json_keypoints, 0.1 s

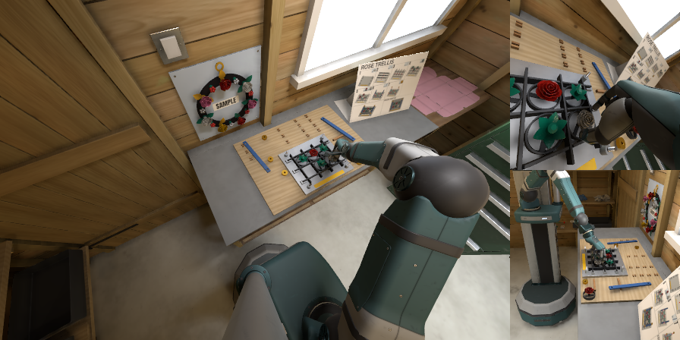R 514 449 877, 3 0 -100, 71 71 2, 29, tips 15 16 124, 15 77 125, 6 43 73. Base. Head 63 63. Camera -31 230 1585, 21 41 -89, 89 -45 0
{"arm": {"points": [510.6, 448.5, 997.3, 497.0, 431.4, 876.8, 531.7, 466.0, 877.9], "thumb": [14.7, 16.4, 124.3], "index": [15.0, 77.5, 124.9], "middle": [6.5, 43.4, 73.1]}, "base": [0.0, 0.0, 0.000], "head": [1.099, 1.098]}

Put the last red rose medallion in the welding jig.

{"arm": {"points": [538.8, 434.9, 1015.2, 522.7, 417.6, 894.7, 561.4, 452.4, 895.8], "thumb": [14.7, 14.5, 124.3], "index": [15.0, 79.2, 125.1], "middle": [6.5, 43.9, 74.2]}, "base": [-0.1, 0.0, 0.000]}
